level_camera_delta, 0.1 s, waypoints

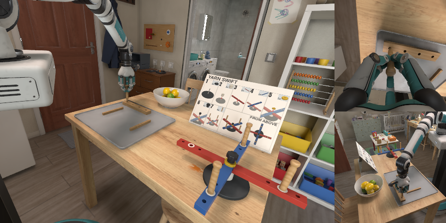R -239 312 1019, 0 100 0, 16 0 -99, 11, tips 0 -12 146, 13 -4 147, 9 12 146, -8 12 146, -12 -4 147. Base. Camera 1175, 3 40 92, 100 -8 0

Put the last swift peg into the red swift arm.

R520470480500500500489t500516490i477508484m487482487r514481485l522507485 B500500500
